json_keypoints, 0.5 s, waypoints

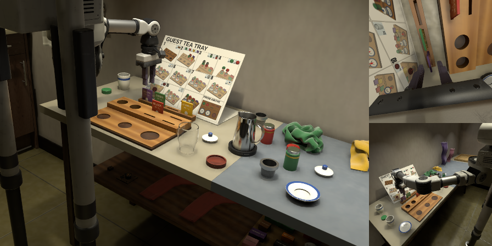R 795 246 112, -1 -2 -100, -100 -1 1, 34. Base. Camera -326 -719 611, 75 51 -42, 59 -80 7
{"arm": {"points": [795.8, 247.9, 231.7, 821.5, 245.9, 111.4, 767.8, 245.5, 112.0]}, "base": [0.0, 0.0, 0.000]}

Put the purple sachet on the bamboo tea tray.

{"arm": {"points": [800.9, 256.2, 223.7, 827.2, 255.0, 103.6, 773.5, 254.6, 103.8]}, "base": [0.0, -0.2, 0.000]}
